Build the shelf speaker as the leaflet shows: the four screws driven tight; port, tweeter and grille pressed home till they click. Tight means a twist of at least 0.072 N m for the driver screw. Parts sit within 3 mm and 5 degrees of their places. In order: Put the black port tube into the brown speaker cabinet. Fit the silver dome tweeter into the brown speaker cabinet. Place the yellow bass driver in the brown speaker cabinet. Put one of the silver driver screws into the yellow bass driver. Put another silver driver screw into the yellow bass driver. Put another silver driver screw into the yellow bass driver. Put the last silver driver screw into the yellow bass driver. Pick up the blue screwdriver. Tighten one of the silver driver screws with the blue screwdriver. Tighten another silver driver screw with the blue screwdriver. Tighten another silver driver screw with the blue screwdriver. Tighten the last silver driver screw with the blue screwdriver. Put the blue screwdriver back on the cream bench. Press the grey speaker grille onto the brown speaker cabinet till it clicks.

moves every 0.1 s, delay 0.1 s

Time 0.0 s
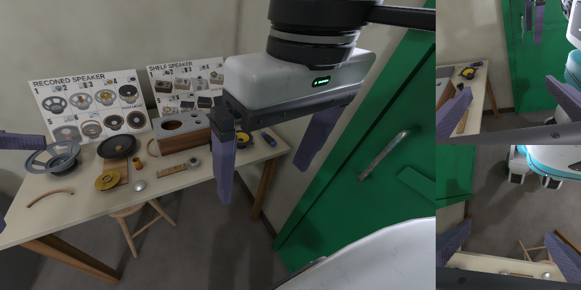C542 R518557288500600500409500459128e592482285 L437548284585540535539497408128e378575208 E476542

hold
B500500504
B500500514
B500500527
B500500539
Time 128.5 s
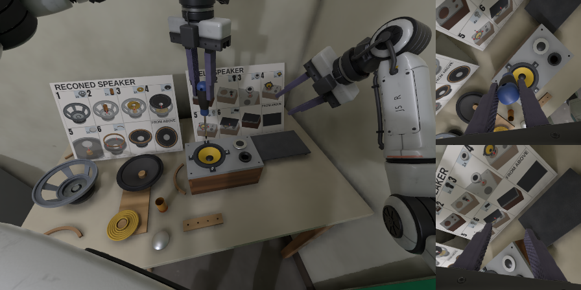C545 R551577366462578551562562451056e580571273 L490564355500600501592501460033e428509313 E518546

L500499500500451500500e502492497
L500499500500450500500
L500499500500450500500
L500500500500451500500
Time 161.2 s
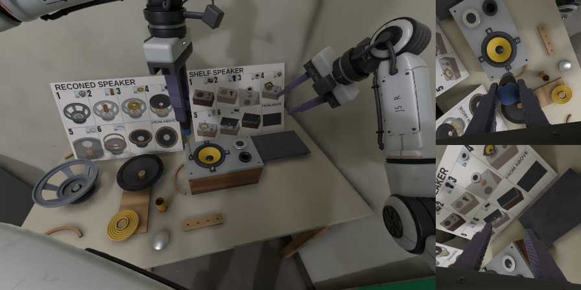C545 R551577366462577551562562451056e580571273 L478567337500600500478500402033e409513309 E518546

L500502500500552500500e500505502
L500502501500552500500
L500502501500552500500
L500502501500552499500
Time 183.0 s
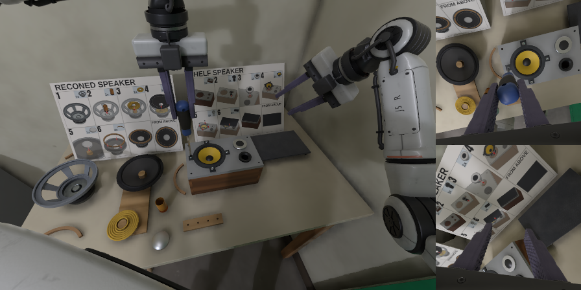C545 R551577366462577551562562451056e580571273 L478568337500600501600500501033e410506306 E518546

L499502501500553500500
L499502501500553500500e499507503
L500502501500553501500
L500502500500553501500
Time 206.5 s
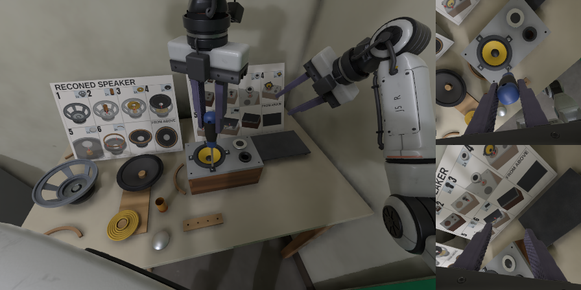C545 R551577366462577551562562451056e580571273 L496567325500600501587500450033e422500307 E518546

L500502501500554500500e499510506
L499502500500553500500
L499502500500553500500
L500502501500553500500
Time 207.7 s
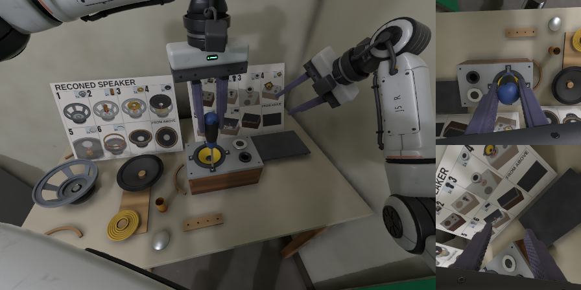C545 R551577366462577551562562451056e580571273 L496568325500600500402500479033e422513313 E518546

L500502501500554500500
L500502501500553500500
L500502501500553500500
L500502500500554500500e500506502
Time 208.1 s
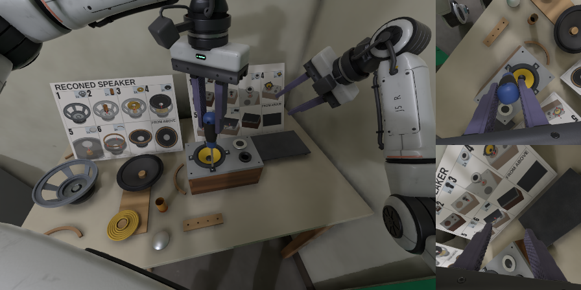C545 R551577366462577551562562451056e580571273 L496568325500600500417500555033e423516315 E518546

L500502500500550500500
L500502500500531500500
hold
hold
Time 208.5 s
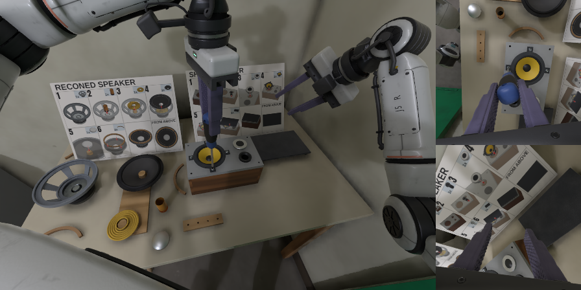C545 R551577366462577551562562451056e580571273 L496568325500600500460500592033e424519316 E518546

L500502500500501500500
hold
L500500501
L500498501500497500500
L500497500500478500500
L500498500500458500500
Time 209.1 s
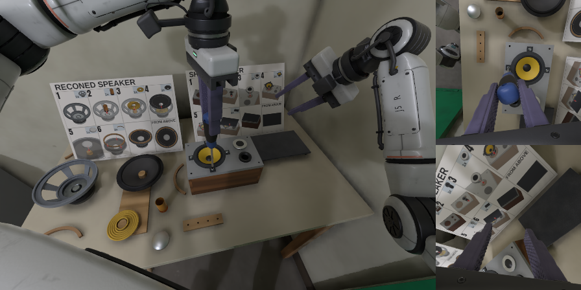C545 R551577366462578551562562451056e580571273 L496567325499600500459500591033e424519316 E518546

L500500500500450500500e497492497
L500500500500448499500
L499499500500448499500
L500499500500448500500e498491496
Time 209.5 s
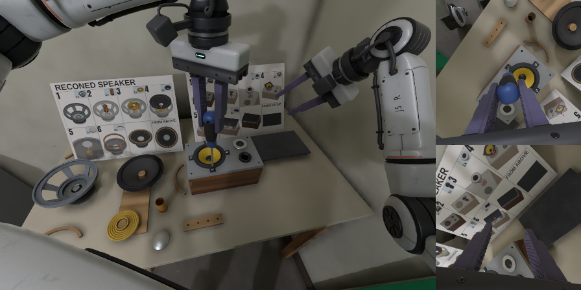C545 R551577366462577551562562451056e580571273 L496567325500600500409500542033e423516315 E518546

L500500500500448500500
L501500500500447500500
L500500500500447500500
L500500500500448500500e498489495
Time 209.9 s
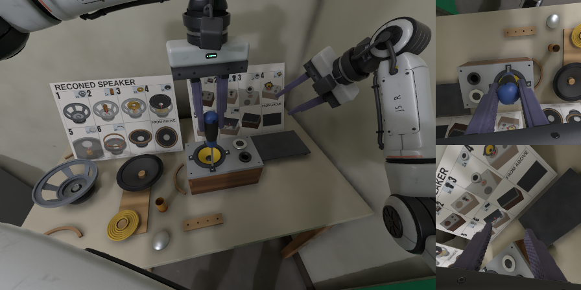C545 R551577366462578551562562451056e580571273 L496567326500600500407500464033e422512313 E518546

L500499500500448499500
L500499500500448499500
L500500500500448500500
L500500500500448500500e501489495
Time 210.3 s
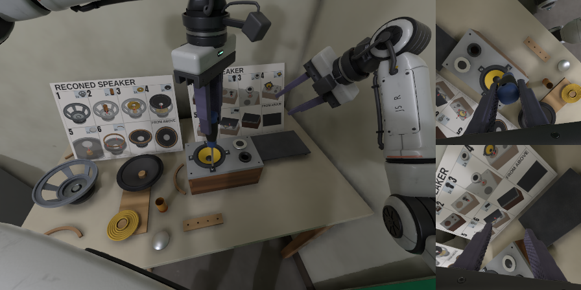C545 R551577366462577551562562451056e580571273 L496567326501600500461500408033e422508311 E518546

L500500500500448500500
L500499500500447500500
L500499500500447500500e501488494
L500500500500448500500
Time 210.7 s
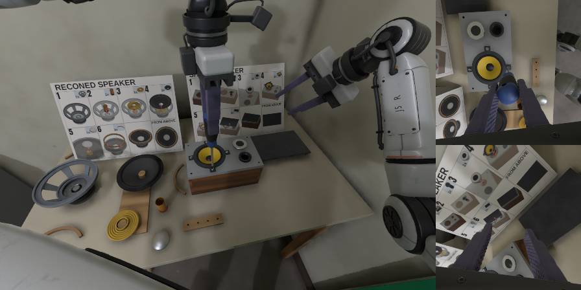C545 R551577366462577551562562451056e580571273 L496567326501600500539500408033e422504309 E518546

L500500500501448500500
L499500500500448500500e502488493
L500499500500448500500
L500499500500448500500
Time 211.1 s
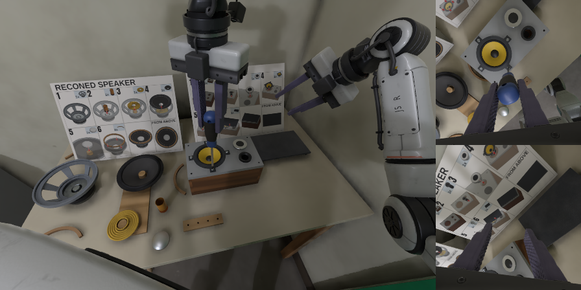C545 R551577366462578551562562451056e580571273 L496567326500600500593500464033e423499306 E518546

L500500499500448500500
L500500500500451500500e504487491
L500502500500470500500
L500503500500493500500
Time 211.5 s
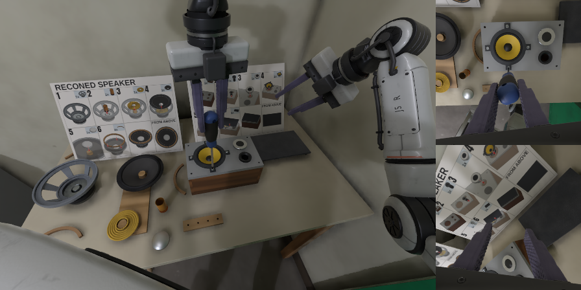C545 R551577366462578551562562451056e580571273 L496567325500600500592500540033e424494303 E518546

L500503500500520500500
L500502500500542500500
L500502500500551500500
L500502500500553500500
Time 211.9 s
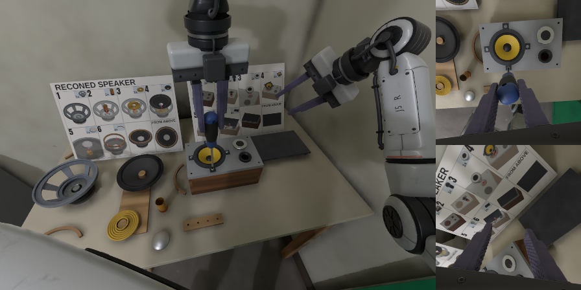C545 R551577366462577551562562451056e580571273 L496568326500600501598500518033e424495304 E518546

L500502500500553500500e497511507
L499502501500553500500
L499502501499553500500
L500502501500552500500
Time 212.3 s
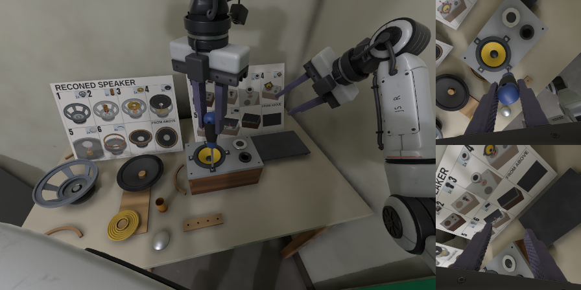C545 R551577366462577551562562451056e580571273 L496568325500600501582500443033e423501308 E518546

L500502500500552500500e499510505
L500502500500553500500
L499502500500553500500
L499502501500553500500
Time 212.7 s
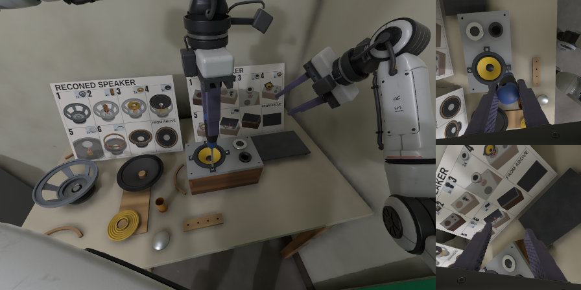C545 R551577366462577551562562451056e580571273 L496568325500600500517500402033e422505310 E518546

L500502501500553500500e499509504
L500502501500553500500
L500502501500553500500
L500502501500549500500
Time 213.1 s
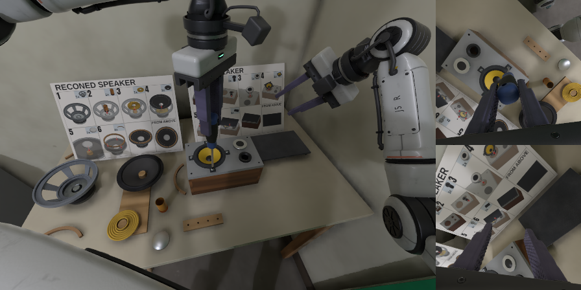C545 R551577366462577551562562451056e580571273 L496568325500600500442500419033e422510312 E518546

L500502500500530500500
L500502500500511500500
hold
hold
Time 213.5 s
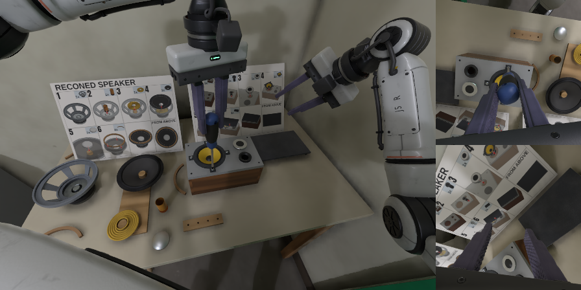C545 R551577366462577551562562451056e580571273 L496568325500600500412500453033e422512313 E518546

L500502501500517500500e499501500
L500502500500534500500
L500502500500540500500
L500502500500538500500
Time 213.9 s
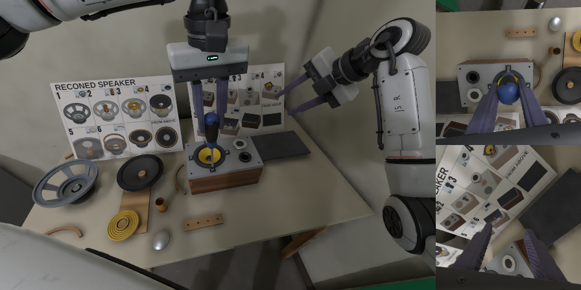C545 R551577366462577551562562451056e580571273 L496568325500600500403500476033e423513313 E518546

L500502501500523500500
L500502501500508500500
hold
hold
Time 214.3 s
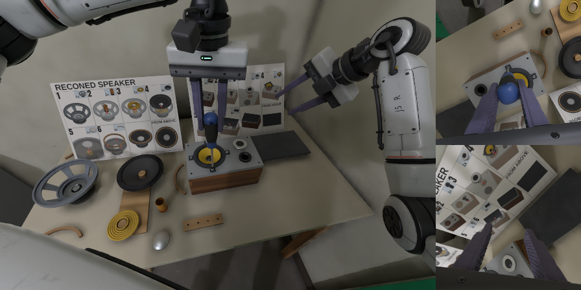C545 R551577366462577551562562451056e580571273 L496568325500600500401500511033e423515314 E518546

L500502500500518500500
L500502500500534500500e499504501
L499502500500539500500
L499502500500537500500
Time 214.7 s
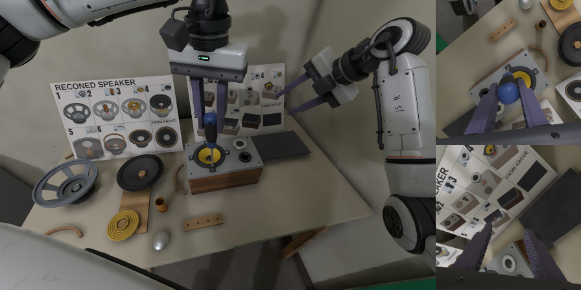C545 R551577366462577551562562451056e580571273 L496568325500600500406500535033e423516315 E518546

L500502501500524500500
L500502501
L500502500500503500500
hold
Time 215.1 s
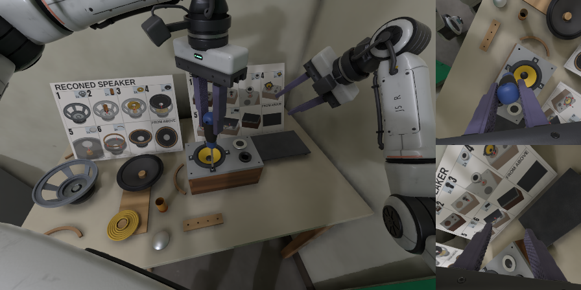C545 R551577366462577551562562451056e580571273 L496568325500600500424500565033e423517315 E518546

hold
L500496501
L500492501500497500500
L500490500500480500500
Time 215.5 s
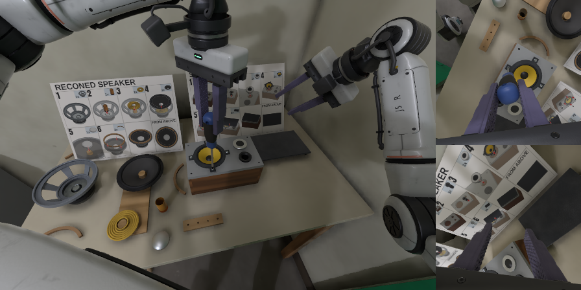C545 R551577366462578551562562451056e580571273 L496568325500600500424500566033e423517315 E518546

L500494499500462500500e498490496
L500500500500453500500e497490496
L499501501500452500500
L499500500500452500500
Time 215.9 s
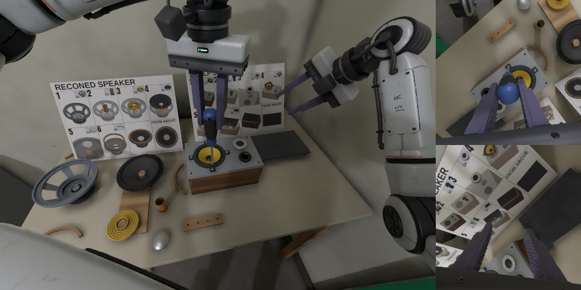C545 R551577366462578551562562451056e580571273 L496565325500600500402500522033e423514314 E518546

L500500499500451499500
L501500500500451499500e498490495
L500499500500452500500
L500499500500452500500
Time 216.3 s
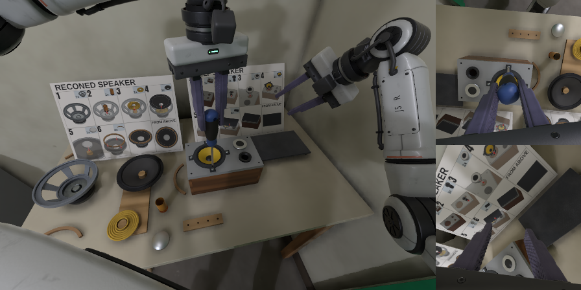C545 R551577366462578551562562451056e580571273 L496566325500600500413500450033e422510312 E518546

L500500500500451500500
L500500500500451500500e500490495
L500500500500452500500
L500499500500452500500
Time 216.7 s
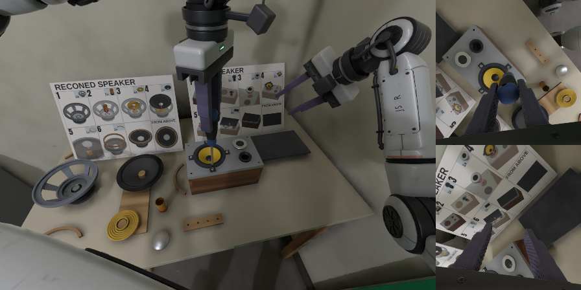C545 R551577366462578551562562451056e580571273 L496565325500600500470500405033e422506310 E518546

L500500500500451499500
L500500500501451500500e500488494
L501499501501455500500
L505492504506473498500
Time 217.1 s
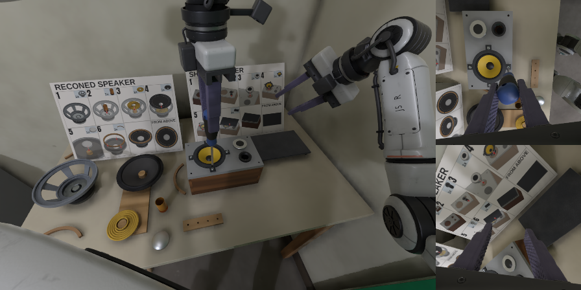C545 R551577366462578551562562451056e580571273 L496566325500600500543500410033e422502308 E518546

L511488508512492497500
L518490512515501497500
L525495515516502497500
L527501517517502497500
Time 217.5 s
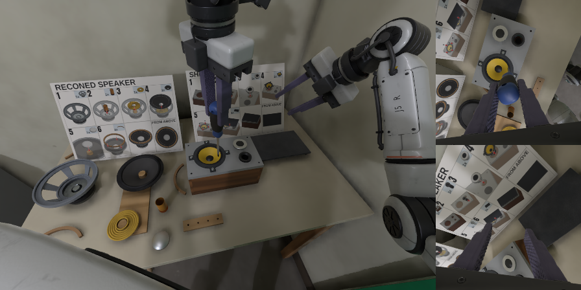C545 R551577366462578551562562451056e580571273 L500562329503599516562510423033e424498306 E518546

L526505516518502496500
L524509515518502496500e514493497
L521513515517502496500e516494498
L520516514517502497500
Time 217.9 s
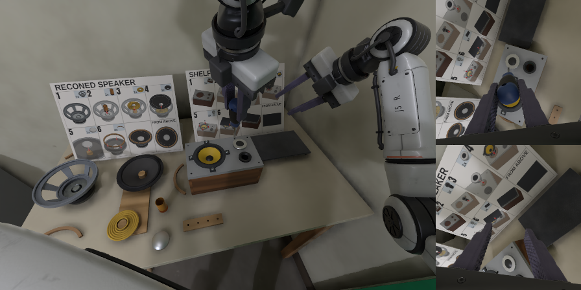C545 R551577366462578551562562451056e580571273 L512564336508591541561528426033e431495305 E518546

L519518513517502497500
L517519512517502496500
L516519511517502496500
L516519511517502497500
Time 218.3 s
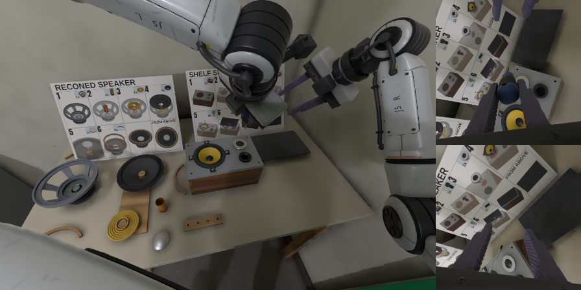C545 R551577366462578551562562451056e580571273 L520572342514577563561543434033e440494306 E518546

L517519511517502497500
L518517511517502497500
L518515512517502497500
L518511514513502497500
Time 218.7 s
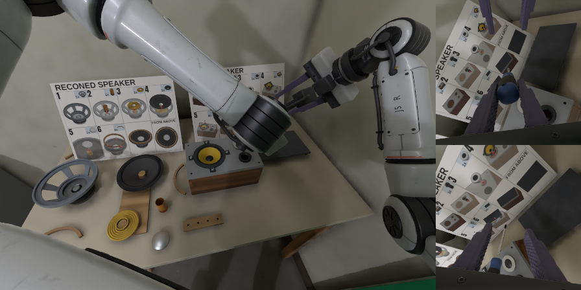C545 R551577366462578551562562451056e580571273 L527580347519557580562556445033e454500308 E518546

R499501500 L518508515509502498500e522514501
R493506499 L514504514505501499500e514508499
R488511498500499500500 L510500511
R484513497 L505499506
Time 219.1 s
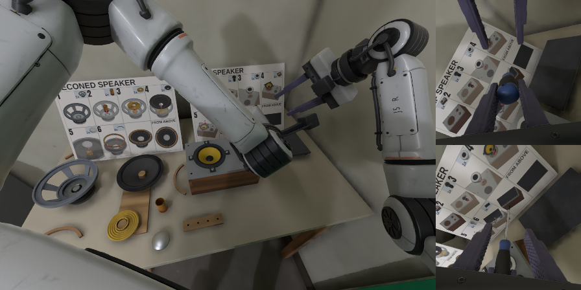C545 R550578366462578551562562451056e580572272 L535584353522544587562562453033e464506309 E518546

R482514497 L501499502
R482515497500499501500
R484514497499499501500
R487512498
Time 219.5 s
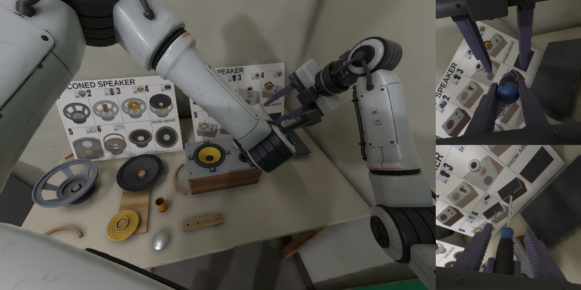C545 R543584365461577550562562452056e577576271 L536584355523544587562562452033e464506309 E518546

R490509498
hold
hold
R500500500
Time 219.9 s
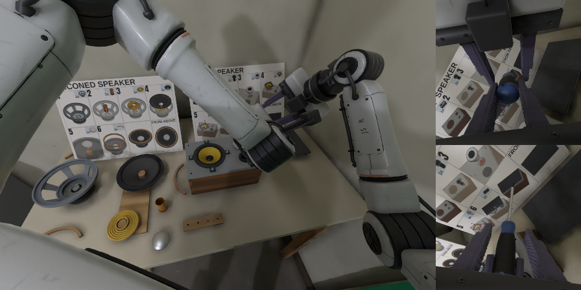C545 R539588364461578549562562452056e575579270 L536584355523544587562562452033e464506309 E518546

R500500500500499500460
R500500500500499500460
R500500500500500500460
R500500500500500500460
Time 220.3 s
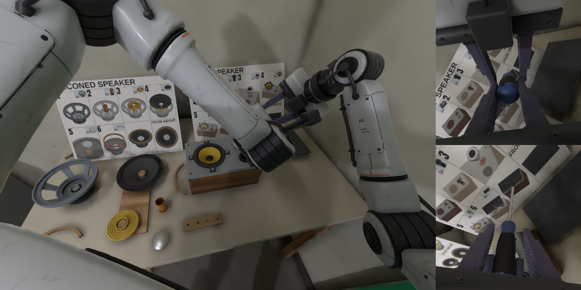C545 R539588364461578549562562452037e575579270 L536584355523544587562562452033e464506309 E518546

R500500500500500500471
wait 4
L500500500501499500500
hold
hold
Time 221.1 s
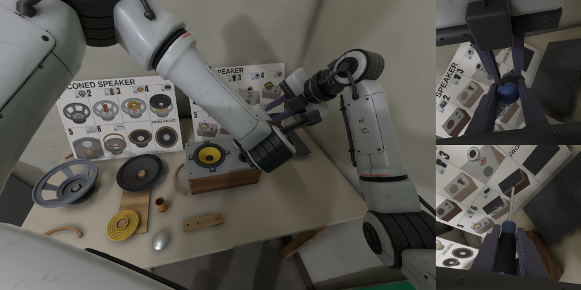C545 R538588364460577549562562453029e575579270 L536584355522544587562562453033e464506309 E518546

hold
Re494502500
Re487504501
Re484504501
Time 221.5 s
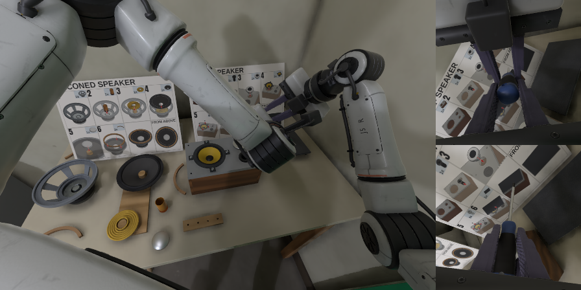C545 R539588364460577549562562453029e574579270 L536584355522544587562562453033e465506309 E518546

hold
hold
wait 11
L500500500500500500521
hold
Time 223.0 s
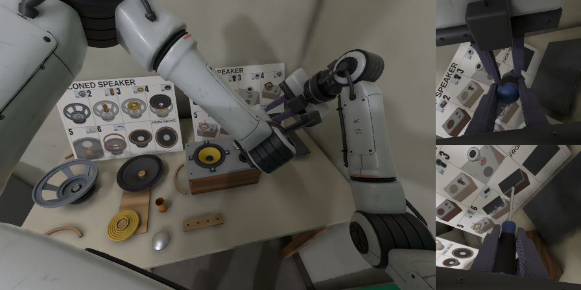C545 R539588364461577549562562452029e570580270 L536584355522544587562562453033e465507309 E518546

R500500500
hold
hold
hold
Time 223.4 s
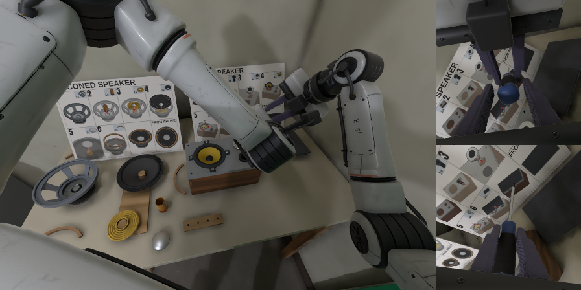C545 R539588364461578549562562452029e570580270 L536584355522544587562562453054e465507309 E518546

L498498496
L495496489
L492493481
L490490475
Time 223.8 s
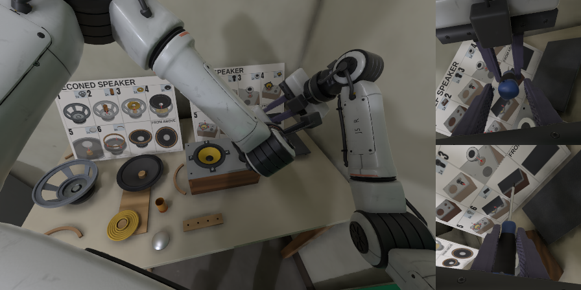C545 R539588364461578549562562452029e570580270 L535583351522544587562562453054e464506309 E518546

R504502497501499498500 L489490473
R512507492502496494500e514506493 L490491476e500489493
R521512487504493491500e527507487 L492493480e501490493
R528516483504492488500e535508482 L494494485
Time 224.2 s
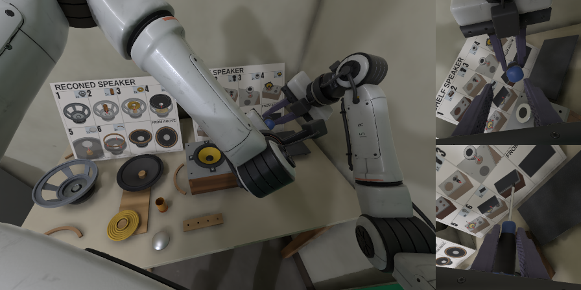C545 R542590362464579550568559456029e573581269 L530578341523544587562562453054e463501306 E518546

R530518481505491486500e533509480 L496497491
R530518481505489486500e527511478 L498499497
R530518481505489486500e523511477 L500500499
R531518481505490486500
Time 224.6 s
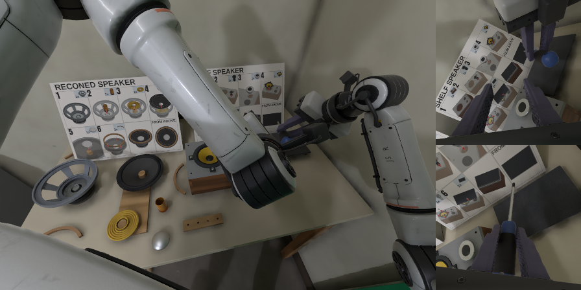C545 R555598354473581552584546472029e587586260 L529577337522544587562562453054e463499305 E518546

R531517481505490485500
R531517481504490485500
R525514484503492489500
R512507492502496495500
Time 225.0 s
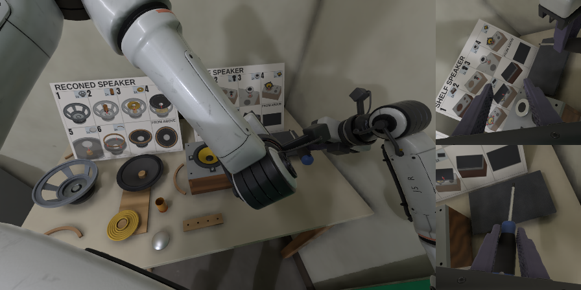C545 R569606345483582554596527488029e597590249 L529577337522544587562562453054e463499305 E518546

hold
hold
hold
Re492505502
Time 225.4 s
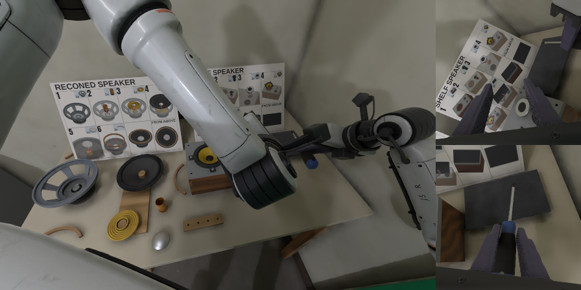C545 R570607344484582555596525491029e599590245 L529577337522544587562562453054e463499305 E518546

R500499501e481512504
Re473516505
R500500500e469516506
Re468514506
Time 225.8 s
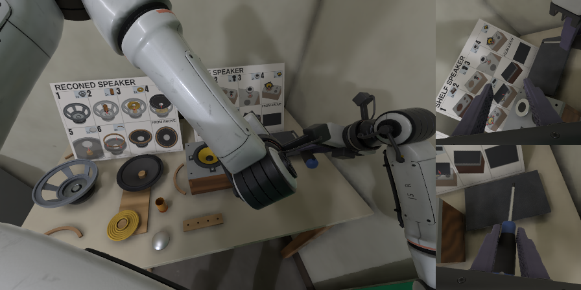C545 R570607344484582555596526491029e592595247 L529577337522544587562562453054e463499305 E518546

Re468511507
R500500500e472508506
Re485504503
hold
